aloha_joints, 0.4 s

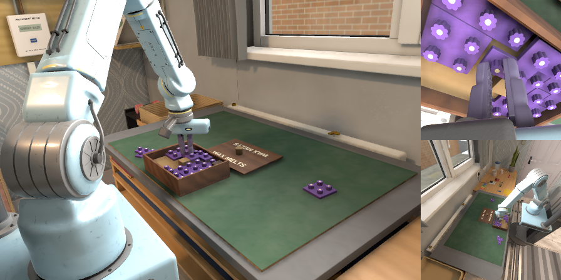R joints -47 40 -11 117 9 30 -30, 416 280 62, 0 -1 -100, 72 -70 0, 12. Torso joints 510. Base. Camera 13 -511 431, 49 79 -37, 83 -55 -8
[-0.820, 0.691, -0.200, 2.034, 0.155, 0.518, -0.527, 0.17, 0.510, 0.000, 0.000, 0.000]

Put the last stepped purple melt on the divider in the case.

[-0.817, 0.694, -0.197, 2.039, 0.167, 0.498, -0.521, 0.13, 0.510, 0.000, 0.000, 0.000]
